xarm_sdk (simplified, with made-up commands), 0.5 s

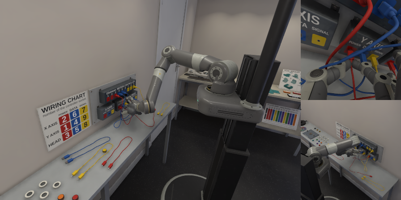R 667 -112 949, 78 -46 -42, -28 -86 42, 0, tips 0 -11 175, 30 100 174, 0 11 177, -30 99 174. Base. Camera 250 907 1523, 19 -89 -41, -97 -23 6
arm.set_servo_cartesian([667.4, -111.6, 948.7, 134.7, -53.6, 20.9])
arm.set_gripper_position(0)
arm.move_thumb(0.0, -10.8, 174.9)
arm.move_index(30.3, 99.9, 174.3)
arm.move_middle(0.0, 10.8, 177.2)
arm.move_ring(-30.3, 99.3, 174.5)
base.move(0.0, 0.0, 0.0)

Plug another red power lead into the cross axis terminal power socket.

arm.set_servo_cartesian([690.9, -117.6, 953.2, 134.2, -53.9, 21.3])
arm.set_gripper_position(3)
arm.move_thumb(0.0, 17.1, 158.6)
arm.move_index(30.3, 95.6, 176.3)
arm.move_middle(0.0, -33.4, 148.4)
arm.move_ring(-30.3, 94.3, 175.8)
